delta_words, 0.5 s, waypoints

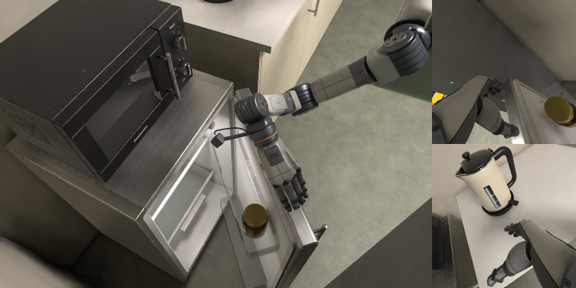R 155 571 1040, -60 63 -50, -30 41 86, 96, tips 15 -12 123, 21 106 124, 4 106 125, -13 107 122, -28 104 102. L 114 716 341, 28 95 -11, -29 19 94, 86, tips 15 4 124, 21 -97 126, 4 -98 125, -12 -97 122, -27 -95 107. Camera 1608, -6 83 56, 100 7 0

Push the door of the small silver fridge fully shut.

R right 0 L right 79 down 5 away 8 tipnear 8 ccw 18 tipleft 18 open 1t500501500i500499500m500499500r500500500l499497498
